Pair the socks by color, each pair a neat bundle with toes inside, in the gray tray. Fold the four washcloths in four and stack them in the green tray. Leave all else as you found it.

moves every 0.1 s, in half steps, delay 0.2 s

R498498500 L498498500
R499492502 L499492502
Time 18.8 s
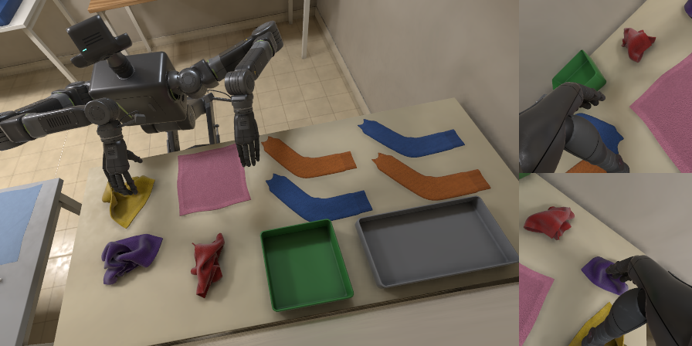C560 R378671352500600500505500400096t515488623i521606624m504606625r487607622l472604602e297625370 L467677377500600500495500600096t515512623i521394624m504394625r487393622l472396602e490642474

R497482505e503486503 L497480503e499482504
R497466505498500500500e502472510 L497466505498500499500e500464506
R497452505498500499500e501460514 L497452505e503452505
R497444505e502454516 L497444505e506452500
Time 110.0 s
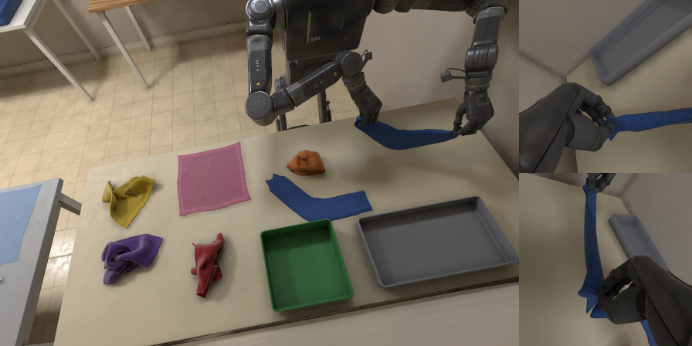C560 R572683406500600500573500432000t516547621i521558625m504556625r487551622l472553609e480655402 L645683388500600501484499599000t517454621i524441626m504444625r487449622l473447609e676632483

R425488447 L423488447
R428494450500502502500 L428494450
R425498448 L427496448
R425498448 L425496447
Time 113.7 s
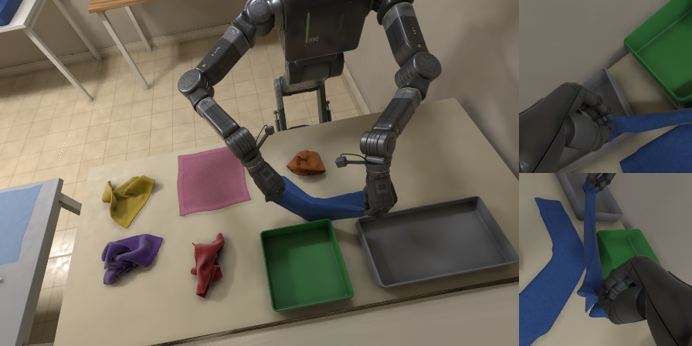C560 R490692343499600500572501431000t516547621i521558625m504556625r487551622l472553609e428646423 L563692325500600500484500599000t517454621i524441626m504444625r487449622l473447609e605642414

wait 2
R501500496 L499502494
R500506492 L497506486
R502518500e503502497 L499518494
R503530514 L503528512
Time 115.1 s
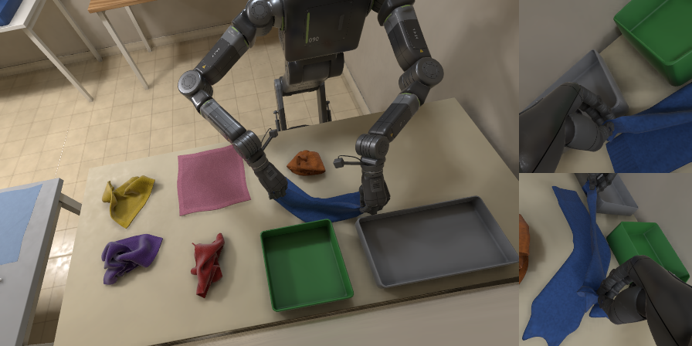C560 R493707353499600500572501431000t516547621i521558625m504556625r487551622l472553609e426650427 L565707334500600500484500599000t517454621i524441626m504444625r487449622l473447609e612650418

R510530533 L510532533
R510530531 L509530529
R508524525 L508524525
R505518519 L505518519
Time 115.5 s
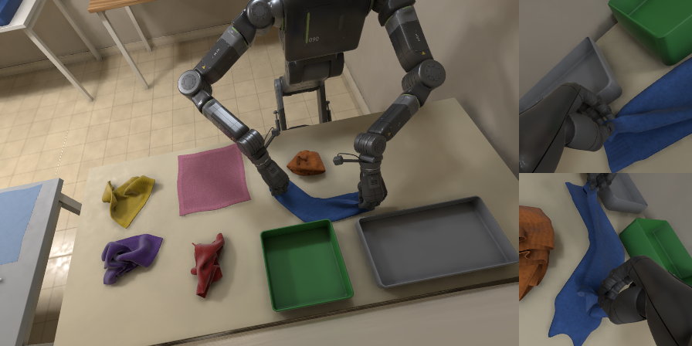C560 R495714359499600500572501431000t516547621i521558625m504556625r487551622l472553609e424653431 L567714340500600500484500599000t517454621i524441626m504444625r487449622l473447609e617655421

R503510512 L505510513
hold
hold
hold
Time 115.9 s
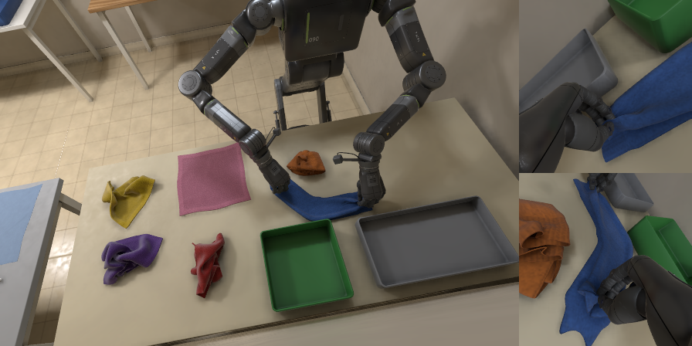C560 R495718362499600500572501431000t516547621i521558625m504556625r487551622l472553609e424654432 L568718343500600500484500599000t517454621i524441626m504444625r487449622l473447609e619658424

hold
hold
L500496500
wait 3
R500502506t502518491i499484494m500493497 L501502504t501481490i496517493m500508496
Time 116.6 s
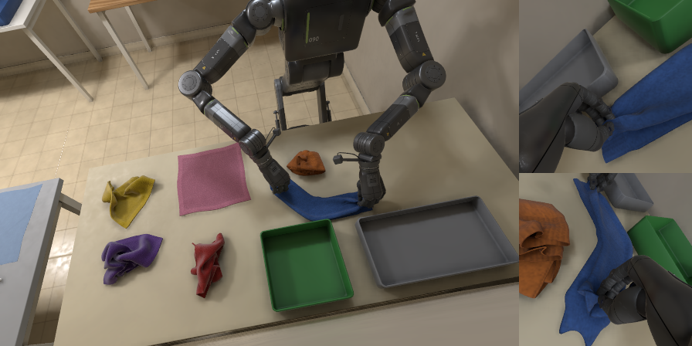C560 R495718362499600500572501431000t516547621i521558625m504556625r487551622l472553609e424654432 L567718343500600500484500599000t517454621i524441626m504444625r487449622l473447609e619658423

R498504509t501506497i499491496m500497498r500503500l500503500 L503506503t500492497i497510496m500503498r500496500l500497500
R496504509t499490502i499501499m500504500r500507499l500509500 L503506503t499509502i498500499m500496500r500493500l500492500
R496500507t499487504i499501500m500503500r500507500l500505500 L502502501t499512503m500497500r500492500l500494500
Rt499481504i500508501m500509501r500510500l500506500 Lt499518503i499494500m500492500r500492500l500492500
R497498505t500490502i500505501m500504501r500505500l501504500 Lt499510502i500496500m500497500r500496500l500496500
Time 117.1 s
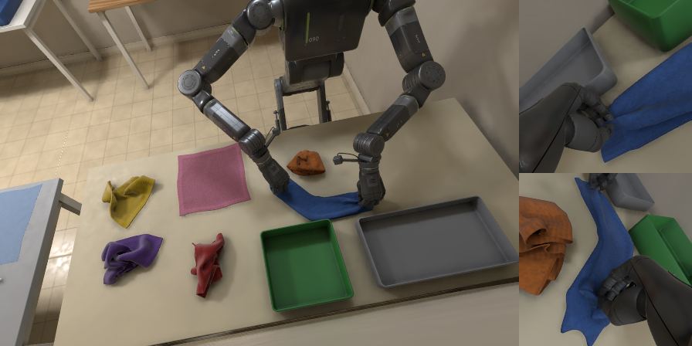C560 R495719363499600500572501431000t515543622i521557624m504557625r487556621l472559609e423654433 L568719343500600500484500599002t516458622i521441625m504442625r487444622l473441609e619658424

R497498505t500492500i500509500m500506500r500507500l500508500 L500498502t500508500i500492500m500494500r500493500l500492500
R498498507t500499500i500504500m500501500r500502500l500504500 Lt500501500i500495500m500498500r500496500l500496500
R498498507t500496500i500508500m500506500r500506500l500506500 Lt500504500i500492501m500494501r500494500l500494500
R497498505t500498500i500505500m500503500r500503500l500503500 Lt500502500m500497500r500497500l500497500
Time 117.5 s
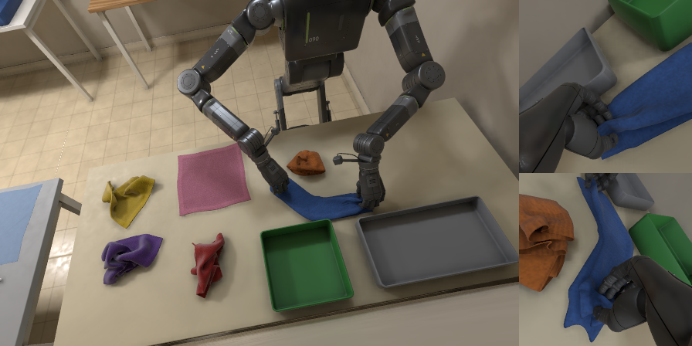C560 R494719364499600500572501431021t515529624i521565625m504564625r487565621l472566609e423654434 L567719343500600500484500599022t515472624i521435625m504436625r487436622l473433609e619659424

R497498505t500495500i499508500m500507500r500505500l500506500 Lt500505500i500492500m500495500r500495500l500495500
R499498504t500497500i499504500m500504500r500502500l500503500 Lt500502500i500496500r500498500l500498500
R498498507t500494500i500507499m500507500r500505500l500505500 Lt500505500i500494499m500495500r500496500l500495500
Rt500496500i500504499r500503500 Ll500497500
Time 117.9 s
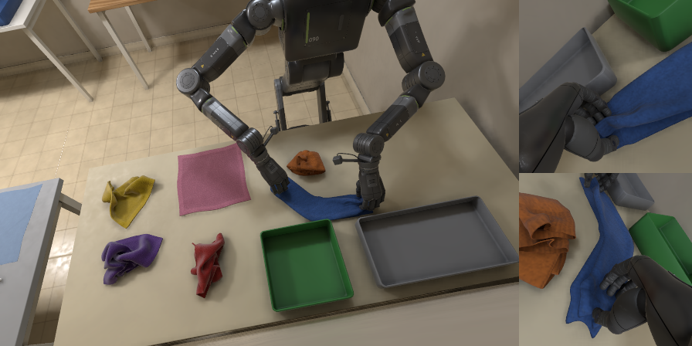C560 R493719365499600500572501431031t515525624i521573625m504570625r487570621l472572610e422653434 L567719343500600500484500599032t515475624i521427625m504431625r487430622l472428609e619659424

R497498505t500495500i500506500m500507500r500505500l500505500 Lt500505500i500494500m500496500r500495500l500495500
R499498504i500501501r500503500 Li500499500l500497500
R499498504i501498501m500504500 Li500502500
Ri501496500 Li500503500
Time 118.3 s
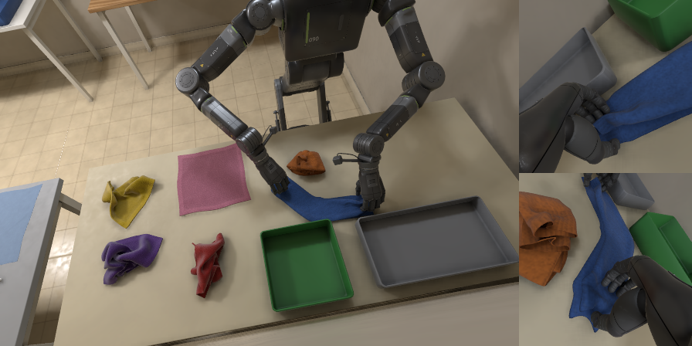C560 R492719365499600500572501431042t515520624i520579625m504577625r487575621l472577610e421653435 L567719343500600500484500599041t515480624i521422625m504426625r487425622l472423609e619659424

Rt500504500i500499500m500501500r500498500l501497500
Rt501509499i500498500m500498500
Rt500499500m500496500r500501500l500501500
Rl500502500
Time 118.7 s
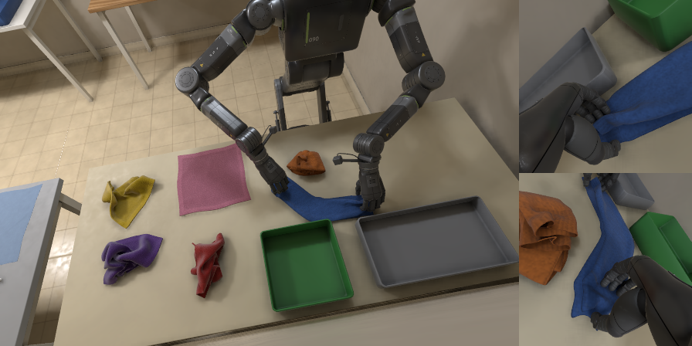C560 R492719365499600500572501431041t515521624i521577625m504579625r487575622l472576610e421653435 L567719343500600500484500599042t515481624i521424625m504426625r487424622l472422609e619659424

Rr500501500
Rm500499501
Ri500499500m500499501
hold
R501500504500500498500
R501502504497500495500
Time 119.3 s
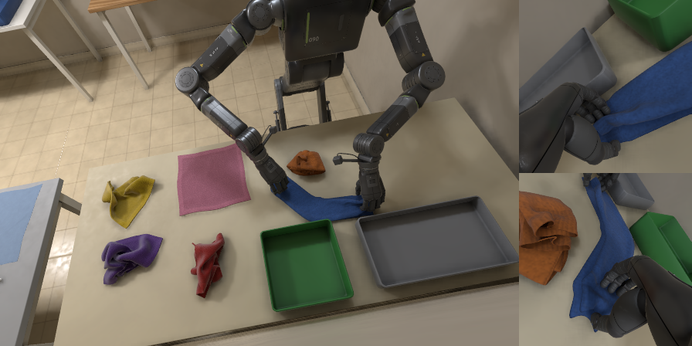C560 R492719365499600500572501431041t515519624i521575625m504575626r487576622l473577610e421653435 L567719343500600500484500599042t515481624i521424625m504426625r487424622l472422609e619659424

R500504502495500495500
hold
R500504502m500501500
hold
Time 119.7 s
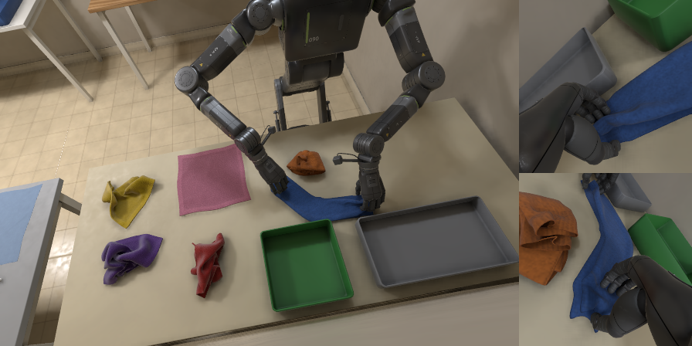C560 R492719365502600498572497431040t515519624i521574625m504574626r487575622l473577610e420653436 L567719343500600500484500599042t515481624i521424625m504426625r487424622l472422609e619659424

R500504502t501503500i500498500m500499500r500495500l500496500
R502504501t501511498i500495499m500497499r500493500l500493500
R504506499t502521495i499490498m500494498
R504506499500500500500t503529491i499484496m500491498r500496500l500496500
Rt502524492i499485497m500492499r500497500l500497500
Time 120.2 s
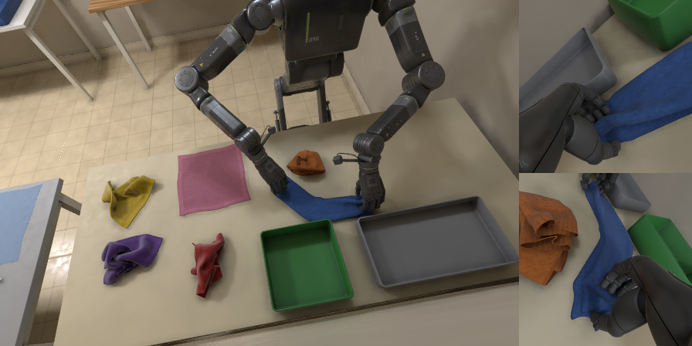C560 R492719365502600497572497431035t515523624i521573625m504573625r487571622l473573610e420653436 L567719343500600500484500599042t515481624i521424625m504426625r487424622l472422609e619659424

R502504501t501515494i500488497m500493499r500495500l500495500
R504504501500500500500t501510496i500489497m500494499r500495500l500494500 Li500500501m500499501
R504504499i500489497m500494499r500495500l500495500
R504504499t501512495i500488497m500494499r500496500l500496500
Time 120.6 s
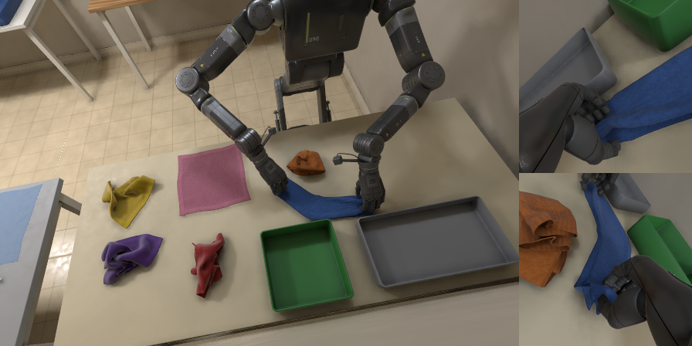C560 R493720365503600497572496431002t517545618i520562623m504564623r487566621l472568610e421653436 L567719343500600500484500599041t515481624i521425625m504426625r487424622l472422609e619659424

R506506499500500500500t501513494m501494499r500497500
Rt501515494i500487496m501493499r500497500l500497500 Li500501500
R504506499r500497500
R504506499500500500500t501516493i499486496m500493498l500498500
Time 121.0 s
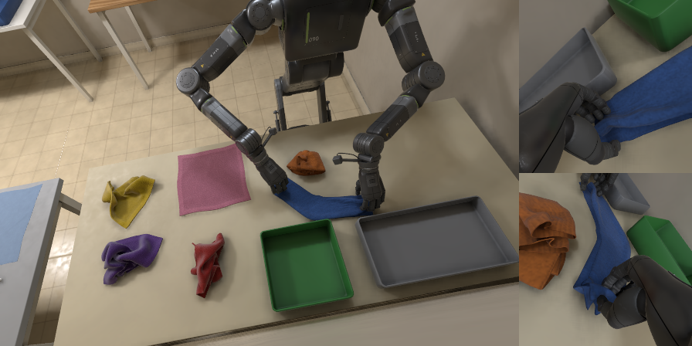C560 R494720364503600496572495431001t518545619i521560624m504561623r487560622l472562610e421654436 L567719343500600500484500599042t515481624i521425626m504425626r487424622l472422609e619659424

R506506499t500517492i499485495m500493498r500497500l500498500 Lm500500499
Ri499484495m500492498l500498500
R504506499t501518491i499484494m500492497l500498500 Li500500499
R504506499t501519491r500498500
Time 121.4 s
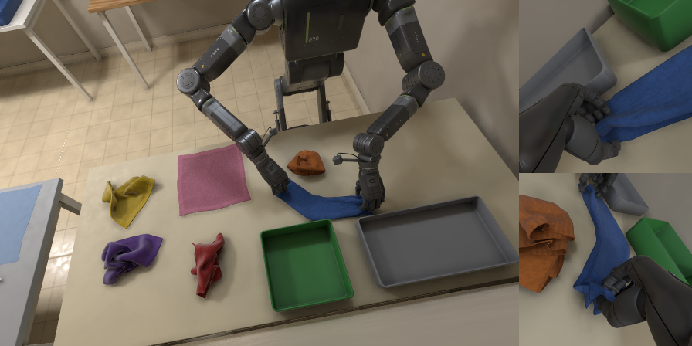C560 R494720363504600495572494431000t518544620i521560625m504559624r487557622l472559610e422654436 L567719343500600500484500599041t515481624i521425626m504425625r487424622l472422609e619659424

Ri499484494m500492497l500498500
Rt501520491 Lm500500501
R500506502500500500500i500483494
Rr500499500
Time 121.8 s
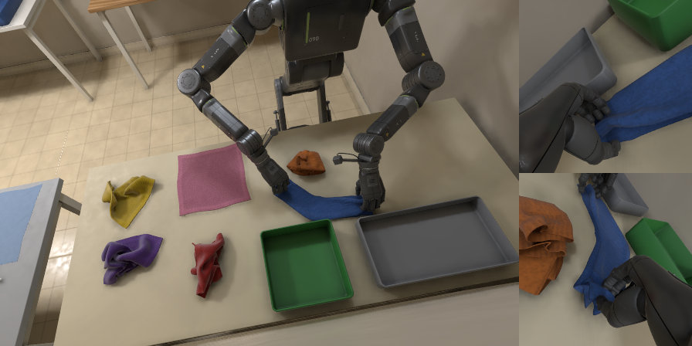C560 R495720363504600495572494431000t518544620i520560625m504558624r487555622l472557610e422655435 L567719343500600500484500599041t515481624i521425625m504425625r487424622l472422609e619659424

Rt501521490i500482493m501491496l501499500
Rr500498500 Lm500499500
R501506504502500501500
Ri499481493
hold
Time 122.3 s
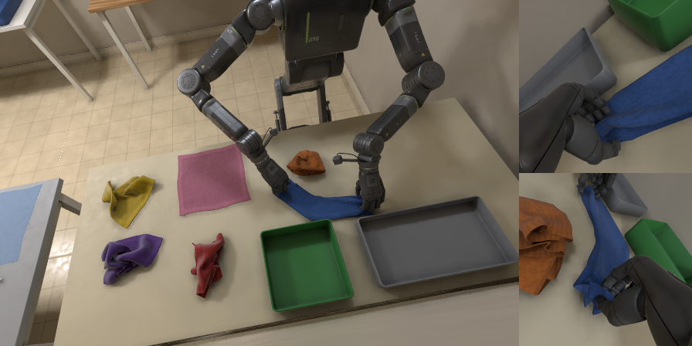C560 R495719363505600495572493431000t518544621i521560625m504558625r487554622l473555610e422655435 L567719343500600500484500599041t515481624i521425625m504425625r487424622l472422609e619659424

R503504503l500499500 L502496501
R504496501503500503500t501522489 L503488503500502500500e507488496
R506486500 L501478504500506500500
R510472498505502505500m501490496 L501466506500508500500
R513462495505502505500i500480492r500499500 L502462510500508500500
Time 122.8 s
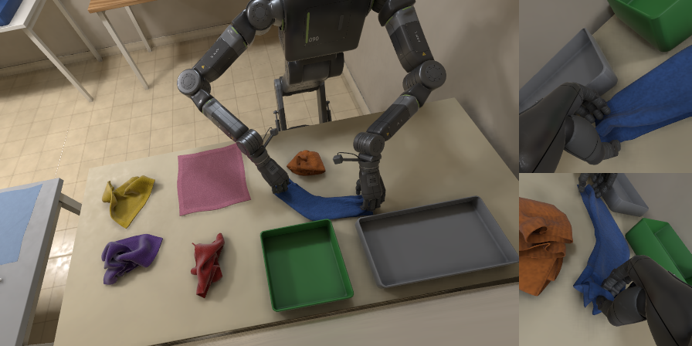C560 R495719363504600496572495431000t518544621i520560626m504558625r487553622l473554610e422654435 L568718343500600500485500599042t515481624i521425625m504425625r487424622l472422609e619658424

R515460494505502505500l500499500 L505458511500508500500
R515464494506502507500 L505460511500512500500
R517470492508502508500 L507464511500520502500
R518476489511500512500 L509470512500530502500
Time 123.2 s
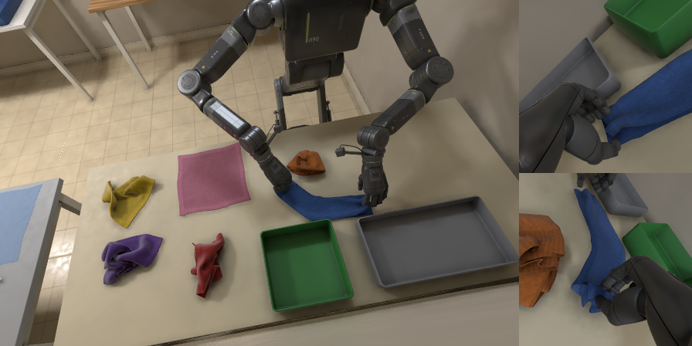C560 R497713362501600500572499430000t519544621i522560626m505557626r487552622l473554610e423653432 L568710345500600500490500600042t515481624i521425625m504425625r487424622l472422609e623655423

R520480489512500514500r500499500 L514470513500534500500
R519478485512500514500 L518470514500536500500
R519480485511500512500 L523472517500534500500
R521482485511500512500t500523488 L525474518500532500500
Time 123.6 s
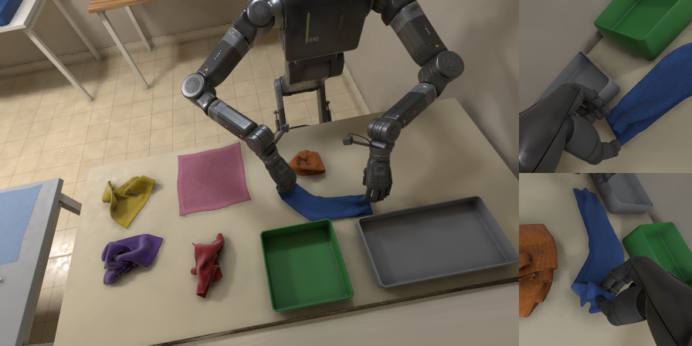C560 R500708359493599507571510430000t519544621i522560626m505557626r487552622l473553610e428653426 L570704347500600500511500599042t515481624i521425625m504425625r487424622l472422609e630652425

R521488485511500512500 L525474518500532500500e539476515
R522490482511500512500 L525476518500532502500
R522494482512500514500 L527482518500532502500
R524496482512500516500 L526486520500534500500
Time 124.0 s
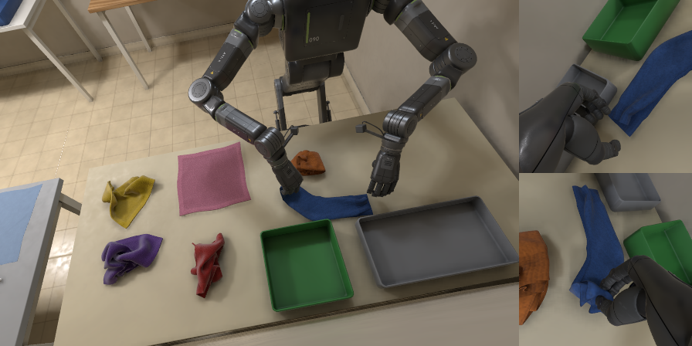C560 R504706356485598515570521431000t519544622i522560626m505557625r487551622l473553610e435652419 L574699350500600500533500594042t515481624i521425625m504425625r487424622l472422609e638648428

R524500482514500515500 L526484520500532500500
R526502479514500515500 L528484522502532500500
R527506477514500515500 L531488523502530500500
R527508477514500515500 L531490523500532500500
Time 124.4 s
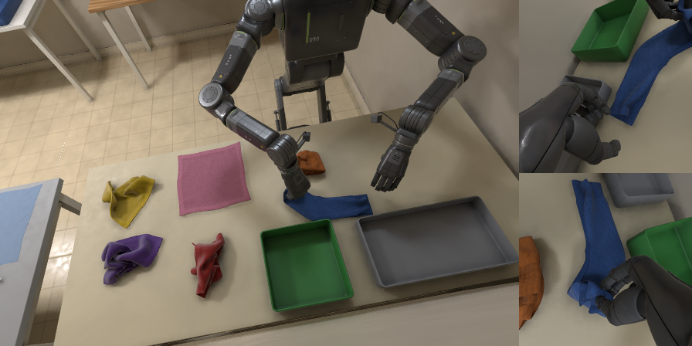C560 R508705352476594525567535434000t519544622i522560626m505557625r487551622l473553610e446651411 L579697354500600500553500585042t515481624i521425625m504425625r487424622l472422609e644645432

R525510477514500515500 L528490522500532502500
R524512480514500515500 L526490520500534500500
R522514482515500517500 L521494519500536500500
R518514483515500517500 L518496516500536500500
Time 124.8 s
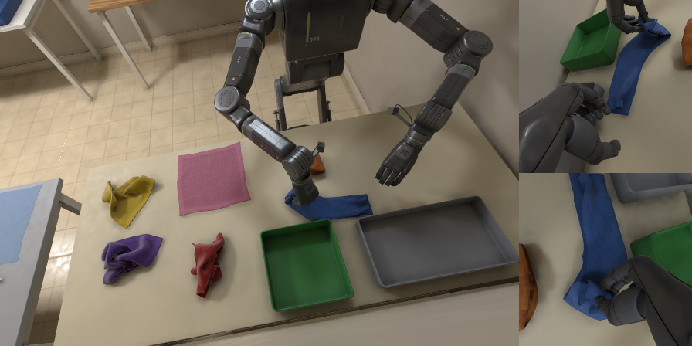C560 R513707348466588534562548439000t519544622i522560626m505557625r487551622l473553610e460650404 L585695358500600500571500571042t515481624i521425625m504425625r487424622l472422609e649644436

R517516485511498512500 L516498513500530500500
R514520488508500506500 L513496511500522500500
R510522491503500505500 L509498510500518500500
R508518492503500505500 L506498507500514500500
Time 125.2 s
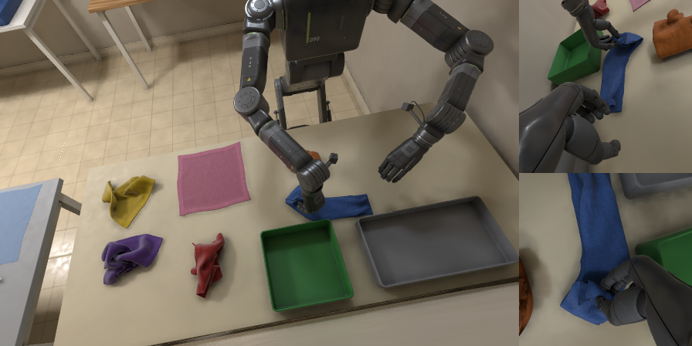C560 R517711344458580542557560444000t519544622i522560626m505557625r487551622l473553610e476648399 L589694360500600500585500553042t515481624i521425625m504425625r487424622l472422609e651644437

L501498506
R500502500
L499498502
hold
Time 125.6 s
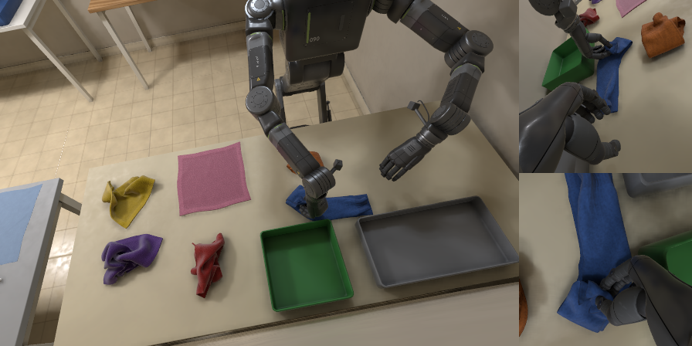C560 R518714343456578544556563445000t519544622i522560626m505557625r487551622l473553610e485648399 L590694362500600500589500546042t515481624i521425625m504425625r487424622l472422609e651644437

R499498502
hold
hold
R497498503
hold
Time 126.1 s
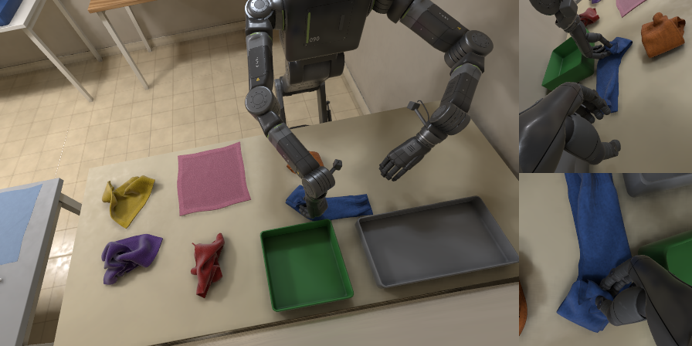C560 R518714343456578544556563445000t519544622i522560626m505557625r487551622l473553610e485648399 L590694362500600500589500546042t515481624i521425625m504425625r487424622l472422609e651644437

L497498503
hold
hold
hold
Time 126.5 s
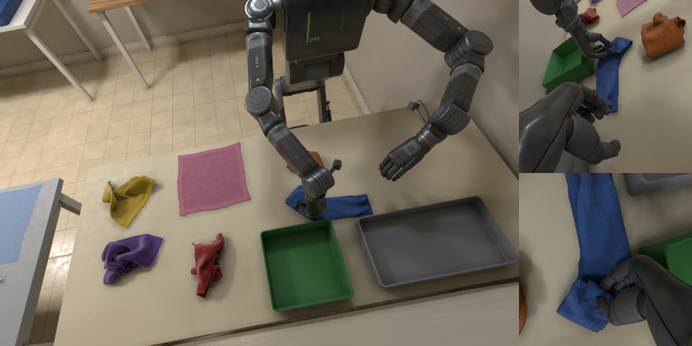C560 R518714343456578544556563445000t519544622i522560626m505557625r487551622l473553610e485648399 L590694362500600500589500546042t515481624i521425625m504425625r487424622l472422609e651644437

R499498502498500499500t500520490i498483493m500491496r500501500l500501500
R499498502495500495500t498507497i498491497m500498498r500506500l500505500
R497500503494500493500t497491502i499501499m499505500r500510500l500508500
R497500503492500494500t497485503i499505500m500507500r501507499l500508500
R499500502492500492500t497485503i500506500m500507500r500508500l501506499
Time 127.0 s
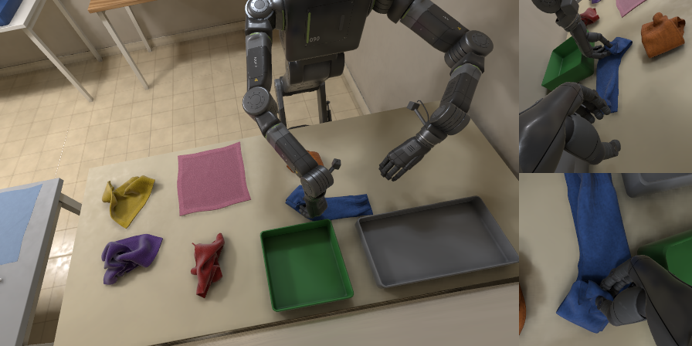C560 R518714343457580542557560444001t518543622i521560626m504558625r487555622l473556610e483649399 L590694362500600500589500546042t515481624i521425625m504425625r487424622l472422609e651645437

R499498504492500492500t498491501m500504500l500507500
R499498502491500490500t499498500i500501500m500501500r500504500
R497498503489500490500t500499500i500501500m500501500r500503500l499504500
R497500503489500488500
